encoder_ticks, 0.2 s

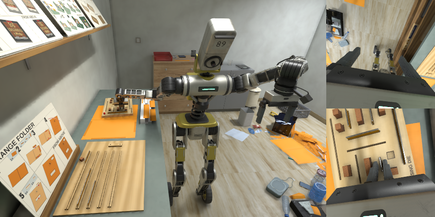R joints -55 6 95 84 -155 89 81, -325 -572 880, -50 -5 -87, -10 99 0, 15. L joints 130 30 -110 81 -56 97 -133, 464 156 1226, 0 0 -100, 0 -100 0, 110. Torso joints 466. Base. Camera 1030 -352 1603, -87 9 -48, 9 100 2
1422,2120,3128,3001,282,3063,2964,15,3533,2384,791,2969,1409,3152,537,110,466,0,0,2048

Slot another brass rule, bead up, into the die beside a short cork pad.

1411,2117,3149,3044,294,3100,2946,15,3533,2384,791,2968,1409,3153,537,110,465,0,0,2048
